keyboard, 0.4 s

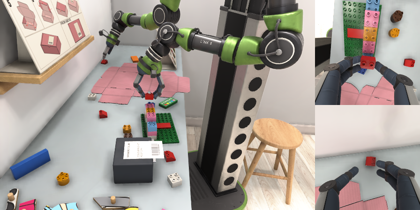R -303 456 1394, -43 85 31, 19 -26 95, 40, tips 0 -29 145, 12 28 146, -12 28 146. L -18 415 795, 0 100 0, -99 0 -12, 28, tips 0 23 145, 12 -22 146, -12 -22 146. Base. Camera 1281, 2 50 86, 100 -3 0

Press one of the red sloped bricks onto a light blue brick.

R> a6 f9 w16 k2 e6 j3 L> x15
